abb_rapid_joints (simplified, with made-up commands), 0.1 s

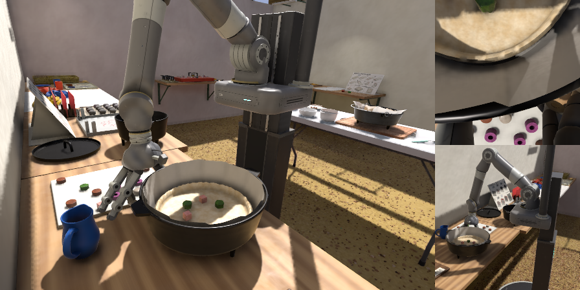R joints 6 48 4 118 17 18 -32, 508 24 24, 0 15 -99, 100 6 1, 46, tips 0 -35 175, 30 125 157, 0 34 178, -30 124 157. Torso joints 836. Base. Camera 810 601 439, -66 -66 -35, -72 70 5
MoveAbsJ [5.6,48.3,3.8,117.9,17.4,17.6,-31.8], v10, fine, tool0;
g_MoveTo 46.3;
Set_thumb [0.0,-35.4,175.5];
Set_index [30.3,124.9,156.7];
Set_middle [0.0,34.1,178.5];
Set_ring [-30.3,124.5,156.8];
Set_torso [835.9];
Set_base [0.0,0.0,0.0];

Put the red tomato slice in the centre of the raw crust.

MoveAbsJ [5.9,48.5,4.2,118.1,17.7,16.9,-31.9], v20, fine, tool0;
g_MoveTo 37.4;
Set_thumb [0.0,-31.4,175.5];
Set_index [30.3,125.2,156.7];
Set_middle [0.0,28.2,177.5];
Set_ring [-30.3,124.2,157.5];
